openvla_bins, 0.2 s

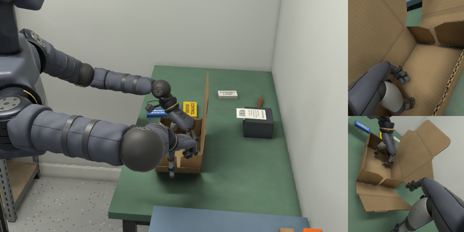R 25 146 1455, 17 80 57, 54 -56 63, 96, tips 16 -11 123, 24 105 124, 6 106 126, -10 40 66, -21 39 59. L 30 105 1737, -1 86 52, -84 -29 45, 39, tips 14 -20 124, 23 -72 125, 6 -74 125, -10 -41 65, -21 -39 59. Base. Camera 1785, 2 -86 -50

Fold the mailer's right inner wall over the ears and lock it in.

128 132 127 131 143 132 220 128 138 129 128 120 128 128 120 128 128 128 128 128 128 128 128 128 128 128 128 128 105 128 128 128 128 128 128 128 128 128 128 128 128 128 128 128 128 128 128
